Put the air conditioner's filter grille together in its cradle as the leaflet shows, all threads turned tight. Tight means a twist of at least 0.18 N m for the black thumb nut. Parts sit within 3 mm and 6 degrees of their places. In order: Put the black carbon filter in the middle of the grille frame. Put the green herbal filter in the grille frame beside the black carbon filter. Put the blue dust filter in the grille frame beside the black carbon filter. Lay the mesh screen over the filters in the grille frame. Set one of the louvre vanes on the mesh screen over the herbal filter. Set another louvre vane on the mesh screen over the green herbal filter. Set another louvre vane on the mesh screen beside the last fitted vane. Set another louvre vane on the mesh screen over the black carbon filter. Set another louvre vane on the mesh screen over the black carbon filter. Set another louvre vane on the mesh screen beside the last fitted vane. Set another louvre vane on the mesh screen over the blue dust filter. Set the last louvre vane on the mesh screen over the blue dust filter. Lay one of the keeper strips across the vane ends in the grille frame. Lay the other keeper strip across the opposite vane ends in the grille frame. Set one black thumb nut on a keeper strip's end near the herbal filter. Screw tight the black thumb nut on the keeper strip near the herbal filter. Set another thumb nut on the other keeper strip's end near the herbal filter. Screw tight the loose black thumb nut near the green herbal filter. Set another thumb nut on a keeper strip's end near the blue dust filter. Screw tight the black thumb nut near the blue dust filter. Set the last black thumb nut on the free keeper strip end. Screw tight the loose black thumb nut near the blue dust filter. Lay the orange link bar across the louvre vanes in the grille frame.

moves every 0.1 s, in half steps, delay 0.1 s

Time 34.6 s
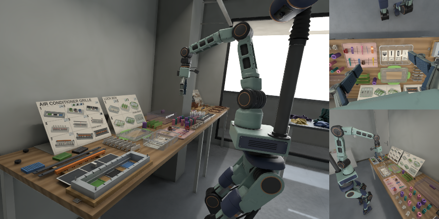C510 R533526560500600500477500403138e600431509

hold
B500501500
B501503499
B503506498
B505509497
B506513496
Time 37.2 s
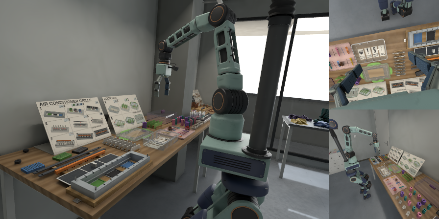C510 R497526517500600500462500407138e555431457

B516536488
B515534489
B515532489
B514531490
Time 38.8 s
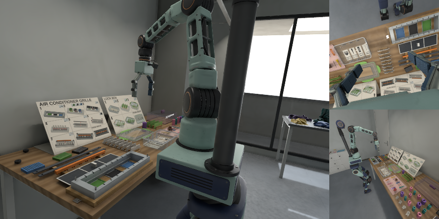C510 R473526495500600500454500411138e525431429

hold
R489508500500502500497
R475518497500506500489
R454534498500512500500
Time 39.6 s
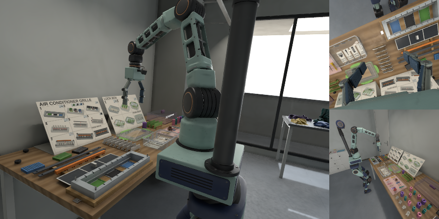C510 R459537494501600499443500418116e518435438

R398576495501528502483
R396576494501526502500
R394576494501526502484
R396576495502526504500
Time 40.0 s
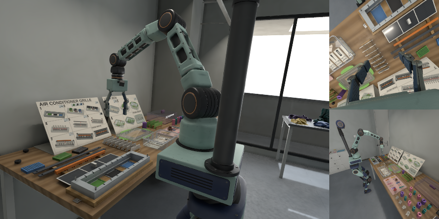C510 R436554493501600499428500431094e501447449

R396578494502526504484
R396576495503526501500
R396576494503526501483
R396576495502528504500
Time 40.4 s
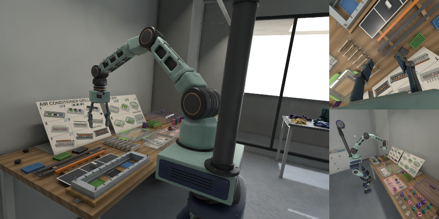C510 R413570492501600499416501446072e482463454

R405574496502532504491
R425566497502542504500
R452554498502550504500
R479540502502556504500
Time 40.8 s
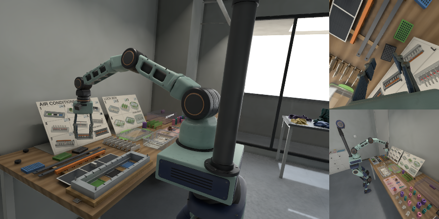C510 R393587491501600499405501469057e466485453

R493534503501556502500e491522499
R499526503501550502500e494512502
R501520502501542502500
R500514500500530500500
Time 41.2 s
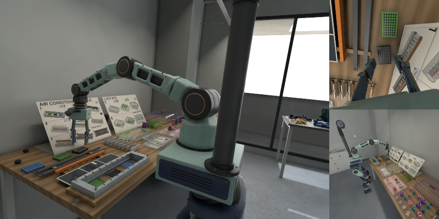C510 R391595491500600500400500510057e462492452

R500510500500518500500
hold
R500500500500502500500
hold
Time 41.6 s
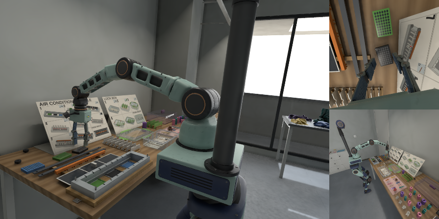C510 R391597491500600500403500525057e462493452

hold
R500506500
R500514500
R499524503
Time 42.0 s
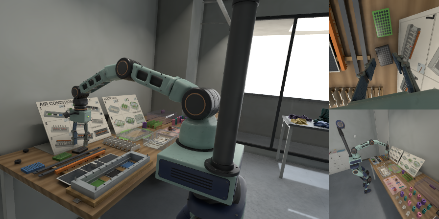C510 R391597491500600500403500525057e461494452

R499530503501498502500
R498528501
R500520500
R498510501
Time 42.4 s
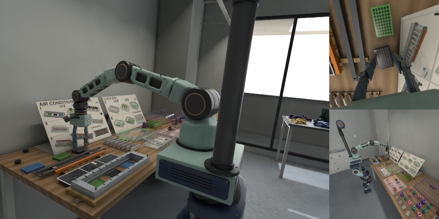C510 R391603492500600500403500524057e461497452

R500504500
hold
hold
hold
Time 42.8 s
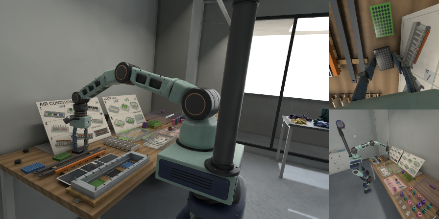C510 R390604492499600500403499524057e461498452

R500500500500500500460
R500500500500500500460
R500500500500500500460
R500500500500500500490
R500500500500500500490
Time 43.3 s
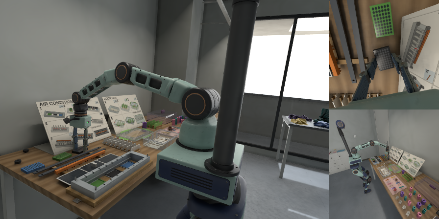C510 R390604492499600500403499524049e461498452

R500500500500500500490
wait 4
R500488500
R500472500
R502444499
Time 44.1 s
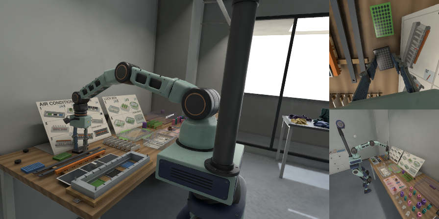C510 R390604492499600500403499524049e461497452

R508426494499496498500
R532428474499482498500
R557444450499466498500
R579468435500454500500
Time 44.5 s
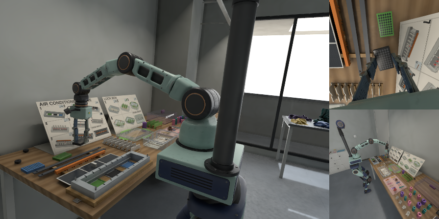C510 R393590489500600500402500519049e464484451

R592488425499448498500e559404486
R597500421498446496500e558420489
R596502419498444496500e555432486
R599502416498442496500
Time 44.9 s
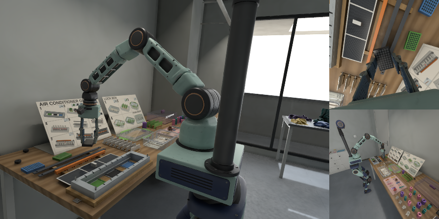C510 R412586474499600501402499482049e477462447

R598500418499444498500
R599500420499444498500
R600502417498444496500
R595502422498446496500
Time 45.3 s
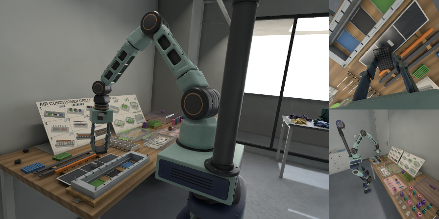C510 R433586455499600501419500442049e489448441

R590502426498448496500
R577508435497456497500
R558518452497466499500
R532524474499480498500
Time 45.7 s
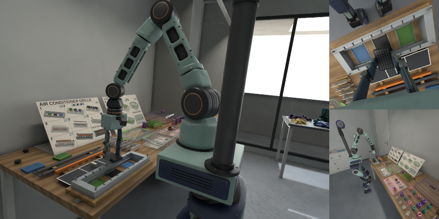C510 R452587439500600500447500415049e497441434

R512526488
hold
R500506500
hold
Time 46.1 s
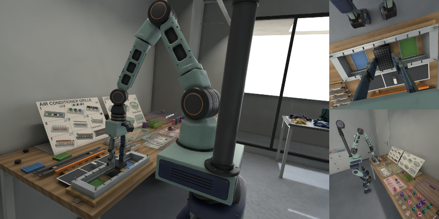C510 R457591435501600500454500411049e494442434

hold
R501514502
R502528504
R499538503
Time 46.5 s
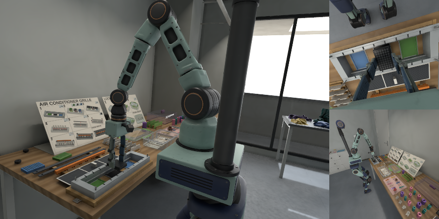C510 R457592435501600500454500411049e493443434

R500542500
R502534499502500499500
R501524502
R500512500
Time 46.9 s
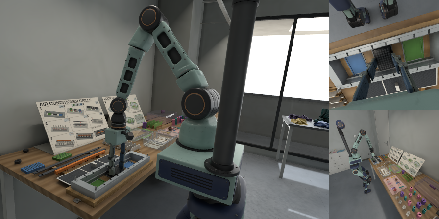C510 R457601436501600500454500411049e485448435

hold
hold
R500502500500500500510
R500502500500500500508
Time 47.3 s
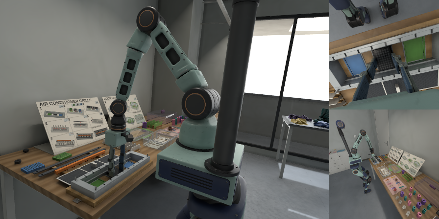C510 R457602436501600500454501411049e484449435

hold
hold
R500498500
R500486500
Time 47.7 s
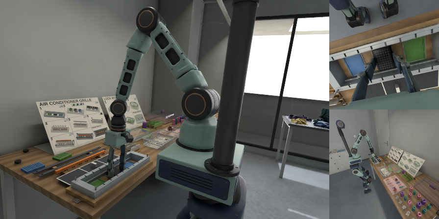C510 R457602436501600500454501411057e484449435

R500470500e531482507
R500448500
R492432506500504500500
R465444515500516500500
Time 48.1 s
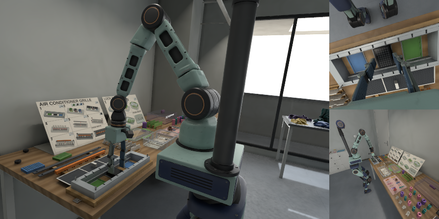C510 R457596436501600500454501411057e490445435

R433466526500530500500
R405486537499544498500
R388496544498552501500
R379502548499556503500
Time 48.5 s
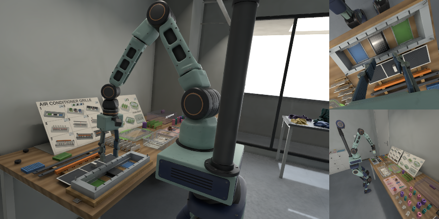C510 R444587441501600501437501423057e492444436

R377502549501558502500e437554515
R377500549501558502500e438558513
R378500551501558502500e436564507
R378500551501558502500e434570502
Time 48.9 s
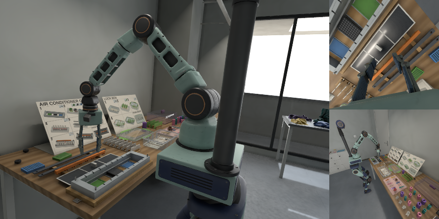C510 R418587452501600499410501456057e478456439

R379500548501556502500e435580499
R383502546503554503500e436590498
R395508544503552503500
R421526533502548504500
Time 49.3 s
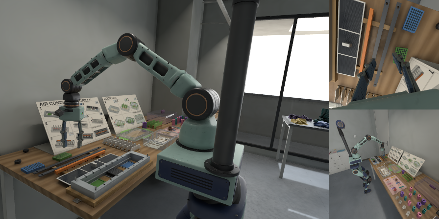C510 R391587463502600499400502498057e463474440

R446542522502542504500
R472544511502530504500
R489534505502518504500
R496518502501510502500
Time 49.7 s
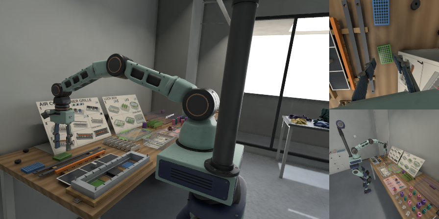C510 R379594468501600499404501529057e455492440

hold
hold
hold
R500514500
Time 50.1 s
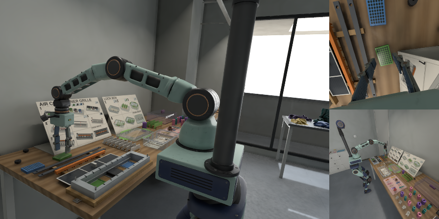C510 R379597468500600500406500533057e455494440

R500528500
R497534499
R497528499
R500520500
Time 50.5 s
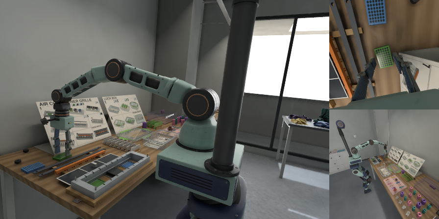C510 R378601468500600500406500533057e454497440

hold
R500502500
R500500500500500500460
R500502500500500500460
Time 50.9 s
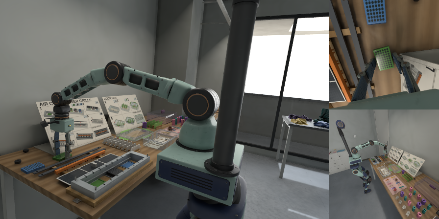C510 R378604468500600500406500533057e453498440

R500500500500500500460
R500500500500500500460
R500500500500500500490
R500500500500500500490
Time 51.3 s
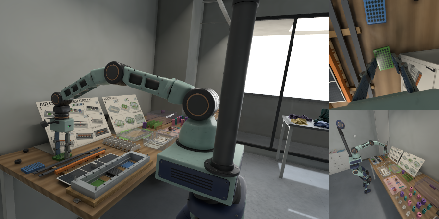C510 R378604468500600500406500533049e453498440

R500500500500500500490
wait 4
R500488500
R502470499
R504442498500498500500
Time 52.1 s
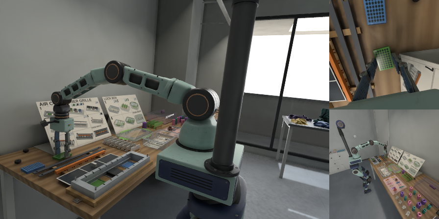C510 R378602468500600500406500533049e454498440

R510424492500494500500
R533430471500478500500
R564448450500462500500
R583472435501450497500
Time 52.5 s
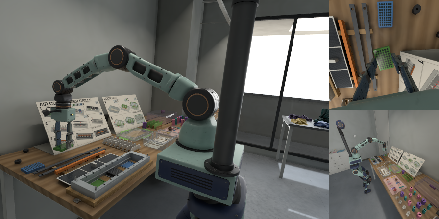C510 R383588464499600500402499521049e458484438

R591492428501444497500e552412489
R596502423499442498500
R598500423498442496500
R598500423498442496500
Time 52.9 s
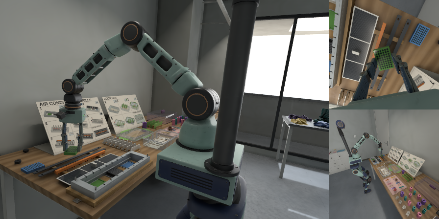C510 R403586448499600501402499480049e470462435

R596502423498442496500
R597502425499442498500
R597500425499442498500
R596500423498444496500
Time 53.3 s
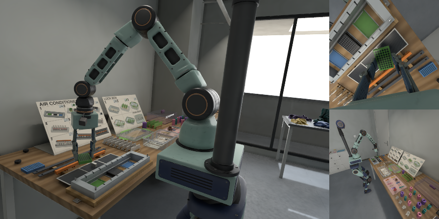C510 R424586431499600501420499439049e480450430

R591502428498446496500
R578508437499452498500e524478484
R562516451499462498500e510490487
R534524473499480498500e492504492
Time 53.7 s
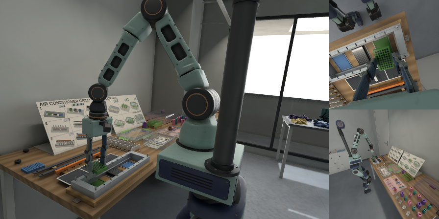C510 R443587416499600500449500414049e488442424

R513526490499492498500e482512499
R503518497e486510502
R500506500e494504502
hold
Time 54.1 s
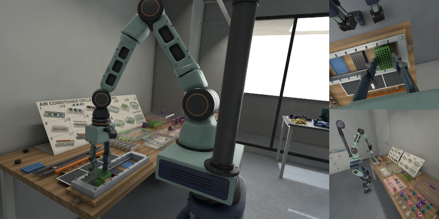C510 R446592413500600500455500411049e485444423

hold
R498514501
R498526501
R500538500
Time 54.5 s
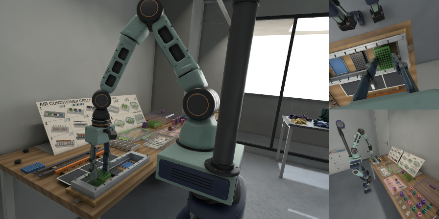C510 R446593414500600500455500411049e484444424

R500542500
R500536500
R500524500
hold
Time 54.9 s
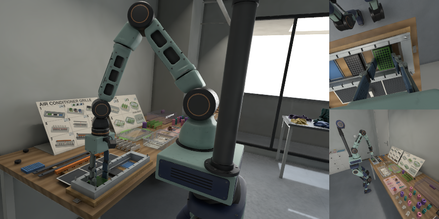C510 R445601414501600500455500411049e477449423

R501502502
R501502502
hold
R500502500502500499510
R500502500501500502508
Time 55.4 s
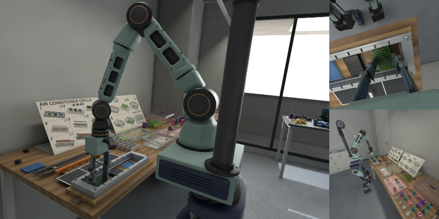C510 R446602414501600500455500411049e476450423

R500502500501500502500
hold
R500498500
R500488500
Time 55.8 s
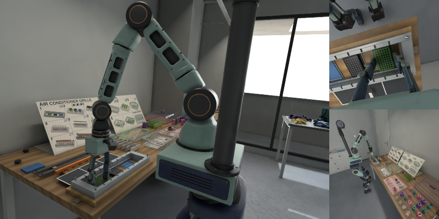C510 R446602414500600500455500411057e476450421

R500474500
R500452500
R494438502500498500500
R473444507500486500500
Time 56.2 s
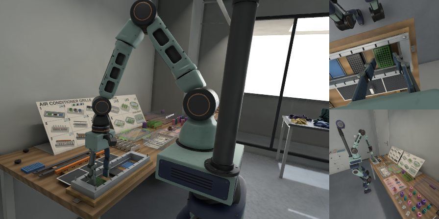C510 R446596414500600501455500411057e481446422

R445462514499474498500
R418482521499462498500e482526546
R400494526499452498500
R391500530500448500500
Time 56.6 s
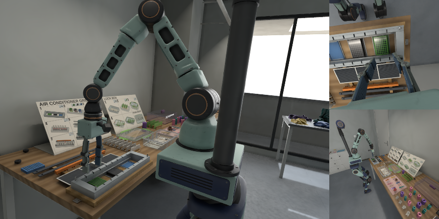C510 R435587417500600500472500404057e484446428

R389502531501446502500
R387500532501446502500
R385500530501446502500
R387500530501446502500
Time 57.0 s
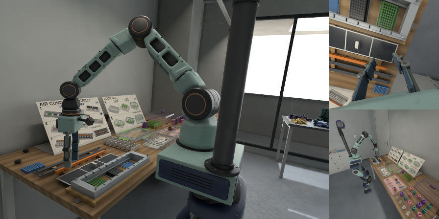C510 R410587424501600500513500401057e474459438

R387500530501444502500
R385500530501444502500
R385502530502446504500
R396506526502450504500
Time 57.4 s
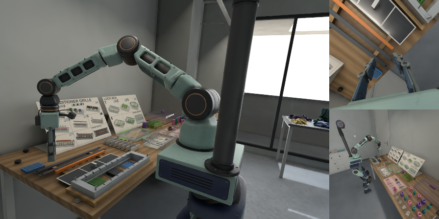C510 R386587431502600500552499415057e462477441

R405510522502452504500
R432524518502456504500
R457540511502460504500
R476540506502470504500
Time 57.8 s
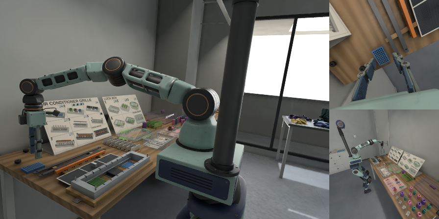C510 R367590436501600500579499438057e451499435

R489532500501482502500
R496516500501490502500
hold
hold
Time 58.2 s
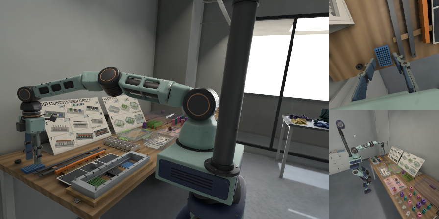C510 R364597437501600500588499452057e449507433

hold
R499506498
R499514498
R499524498
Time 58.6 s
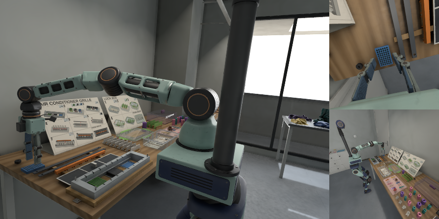C510 R364597437500600500588500452057e449507433

R497530499
R499528498
R499520498
R500510500
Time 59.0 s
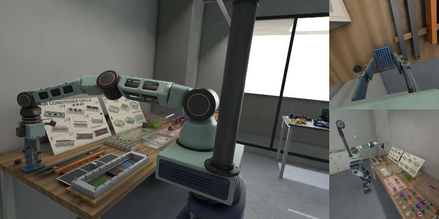C510 R363603436500600500588500452057e448511432

R500506500
hold
R500502500
R500500500500500500460
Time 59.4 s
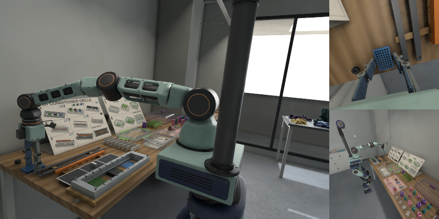C510 R364604436500600500588500452057e448512432

R500500500500500500460
R500500500500500500460
R500500500500500500460
R500500500500500500490
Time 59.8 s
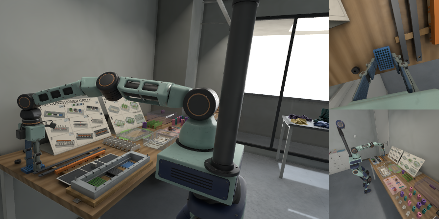C510 R363604436500600500588500452049e448512432

R500500500500500500490
R500500500500500500490
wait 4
R500486500
R500468500
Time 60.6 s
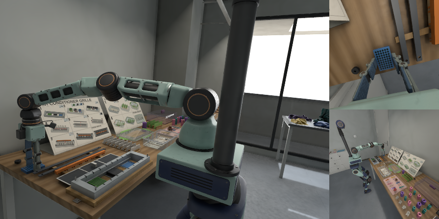C510 R364604436500600500588500452049e448512432

R503440501e511462515
R512422504500506500500
R541430509500518500500
R569452515500528500500
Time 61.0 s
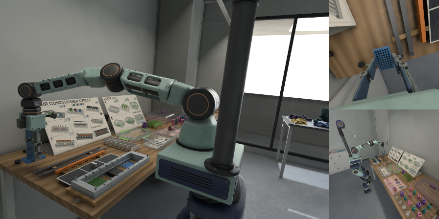C510 R365591437499600501586501449049e450503435

R596474523497540499500
R617490525497550497500
R629498529497554497500
R631500528499554498500
